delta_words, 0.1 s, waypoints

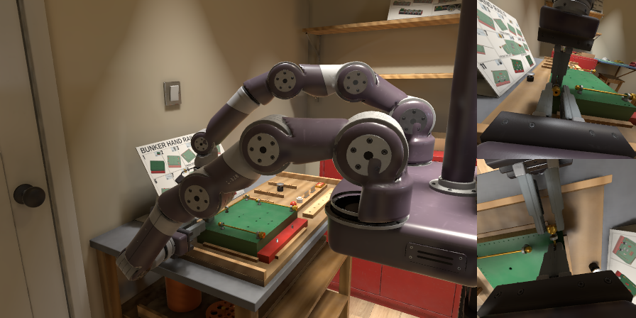R -98 406 942, 0 100 0, -84 0 54, 3. L -126 412 897, 54 0 84, 84 0 -54, 19. Base. Camera 494, -1 24 97, 100 3 0

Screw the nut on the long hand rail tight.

R down 2 near 1 cw 1 close 3 L up 9 away 1 tipaway 0 B500500500
